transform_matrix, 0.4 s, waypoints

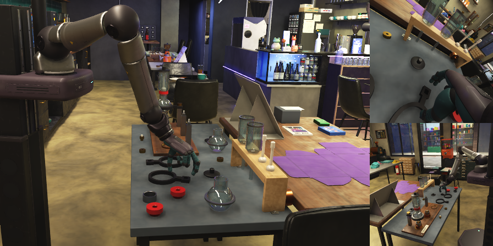R 518 -20 45, 0 0 -100, 99 -11 0, 72, tips 15 3 125, 23 90 126, 7 90 126, -10 40 66, -21 40 59. Base. Camera 597 -1229 544, -6 96 -26, 100 7 3
matrix: 0.112 0.994 0.001 0.518 0.994 -0.112 -0.001 -0.020 -0.001 0.001 -1.000 0.045; gripper: 0.072; thumb: 0.015 0.003 0.125; index: 0.023 0.090 0.126; middle: 0.007 0.090 0.126; ring: -0.010 0.040 0.066; little: -0.021 0.040 0.059
base: 0.000 0.000 0.000

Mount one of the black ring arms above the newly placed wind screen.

matrix: 0.111 0.994 0.001 0.518 0.994 -0.111 -0.002 -0.018 -0.002 0.001 -1.000 0.014; gripper: 0.071; thumb: 0.015 0.004 0.124; index: 0.023 0.090 0.125; little: -0.022 0.040 0.058
